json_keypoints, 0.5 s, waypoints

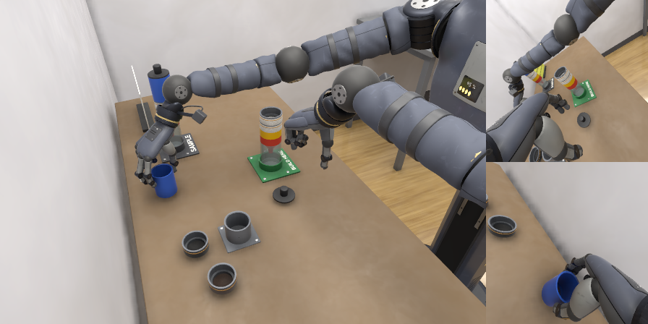R 748 -319 61, 0 0 -100, 92 39 0, 53, tips 15 10 125, 24 79 126, 6 78 125, -10 40 66, -21 39 59. L 447 -104 180, 0 0 -100, -17 99 0, 71, tips 15 -3 124, 24 -89 125, 6 -89 125, -10 -40 66, -21 -40 59. Camera 781 387 630, -27 -73 -63, -92 38 -5
{"right": {"points": [748.3, -319.0, 181.4, 714.8, -333.0, 61.3, 782.2, -304.4, 61.4], "thumb": [15.4, 10.2, 124.6], "index": [24.3, 78.6, 125.5], "middle": [6.4, 78.1, 125.4], "ring": [-10.0, 40.4, 65.9], "little": [-21.3, 38.6, 59.1]}, "left": {"points": [447.1, -104.4, 299.7, 439.1, -59.5, 179.7, 454.7, -148.9, 179.6], "thumb": [15.3, -3.5, 124.5], "index": [24.2, -89.1, 125.4], "middle": [6.0, -89.4, 125.3], "ring": [-10.0, -40.4, 65.9], "little": [-21.3, -39.5, 59.1]}}

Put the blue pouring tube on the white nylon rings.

{"right": {"points": [743.4, -318.7, 193.0, 717.8, -330.2, 72.9, 769.2, -306.7, 73.0], "thumb": [16.3, 29.5, 122.5], "index": [22.7, 69.2, 124.1], "middle": [6.3, 68.6, 123.1], "ring": [-10.0, 40.4, 60.8], "little": [-20.1, 39.9, 54.2]}, "left": {"points": [446.9, -104.5, 299.7, 438.9, -59.4, 179.8, 454.6, -149.2, 179.6], "thumb": [15.4, -3.6, 124.5], "index": [24.2, -89.3, 125.4], "middle": [6.0, -89.9, 125.3], "ring": [-10.1, -40.1, 65.7], "little": [-21.0, -39.5, 59.1]}}
